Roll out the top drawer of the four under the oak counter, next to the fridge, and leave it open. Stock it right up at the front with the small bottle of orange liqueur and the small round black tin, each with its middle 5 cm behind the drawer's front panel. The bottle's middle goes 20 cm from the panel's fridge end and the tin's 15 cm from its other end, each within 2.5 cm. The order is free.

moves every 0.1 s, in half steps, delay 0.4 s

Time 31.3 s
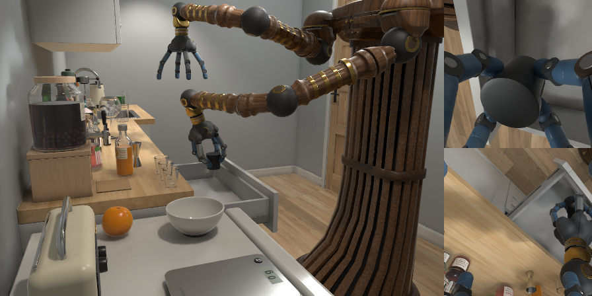C512 R455506674500600500535500406195t500390679i609500679m500609679r391500679e534454609 L491596627532594512462524411054t500537678i537501678m500463678r464500678e555525560

L503524499
L501518498i482502492m500516494r519502492
L504516497
L504516497
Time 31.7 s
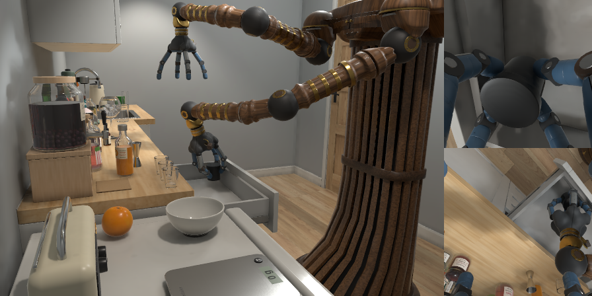C512 R455506674500600500535500406195t500390679i609500679m500609679r391500679e534454609 L491608628532594512462524411054t500537678i537501678m500463678r464500678e556529564

L503512499
hold
hold
hold
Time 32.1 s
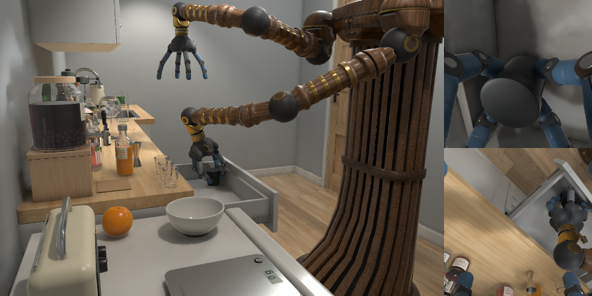C512 R455506674500600500535500406195t500390679i609500679m500609679r391500679e534454609 L491613628532594512462524411054t500537678i537501678m499464678r464500678e557530565

Lt500492497i488501496m500510496r511502496
Lt500499500i498500500m500502500r502500500
L503506499t500501500i501500500m500499500r499500500
Lt500502500i501500500r498501500
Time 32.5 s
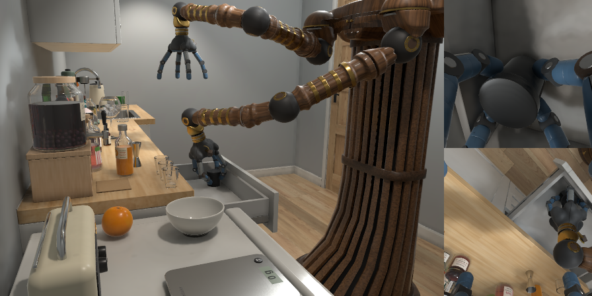C512 R455506674500600500535500406195t500390679i609500679m500609679r391500679e534454609 L491614628531594511462523410054t500537678i538501678m500463678r465500678e557531566

Lt500502500i501500499m499499499r498501500
Lt500503500i502500500m499498500r497500500
Lt500508500i507500500m500493500r491500500
Li507499500m500493500
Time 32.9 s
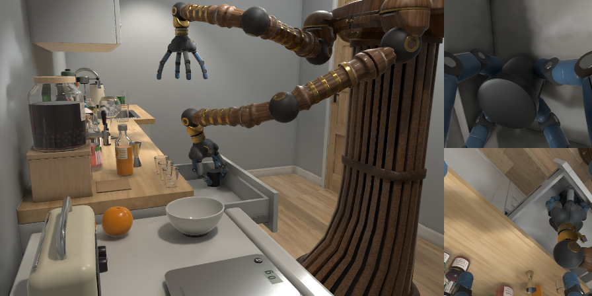C512 R455506674500600500535500406195t500390679i609500679m500609679r391500679e534454609 L491614628531594511462523410057t500537678i540501679m501461679r464499678e557531566

Li505499500
Lt500502501i504499501m500495501r496500501
L504496500i504498501m500495501
Li505498501
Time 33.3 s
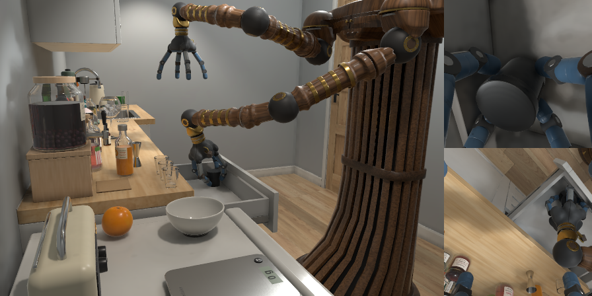C512 R455506674500600500534500406195t500390679i609500679m500609679r391500679e534454609 L491615628532594512462524411064t500542678i542501679m500458678r460500678e557531566

L503496499m501496501
L503496499m501496501
L504488500i504498501
L504474500m501497501e491486496
L504456500m502498501
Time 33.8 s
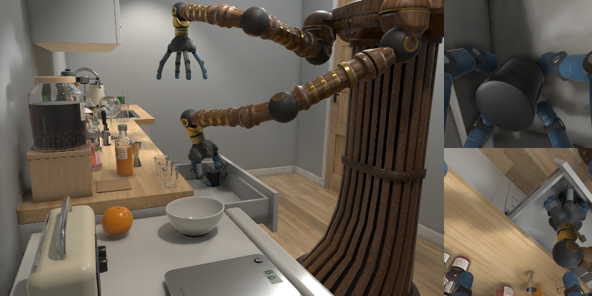C512 R455506674500600500534500406195t500390679i609500679m500609679r391500679e534454609 L490615627532594512462524410074t500547679i546501679m499454678r453500679e557531566

L504436500
L504422497
L497414492i499501500m500502499
L488410483502498501500i498501499m499502499
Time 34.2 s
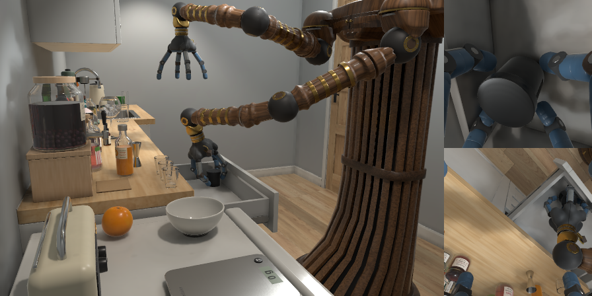C512 R455506674500600500535500406195t500390679i609500679m500609679r391500679e535454609 L490613627532594512462524411076t500547679i548500679m499452679r453500679e556529565

L479410470502490505500m499502499e491466464
L473412460502482510500e494466450
L468412453503480513500
L466412452504482511500
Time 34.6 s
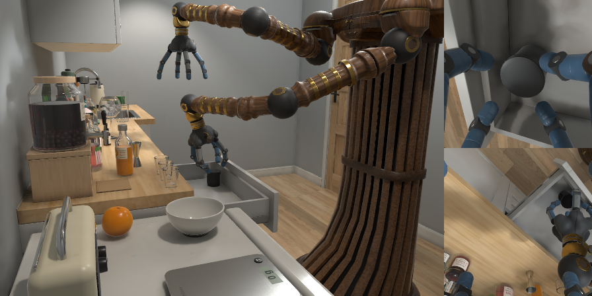C512 R455506674500600500535500406195t500390679i609500679m500609679r391500679e535454609 L490597627531594512462523410077t500547679i550499679m501450680r453500679e555525560

L466412452502482510500
L467414454501482512500
L465414453503482513500
L463416448503482513500
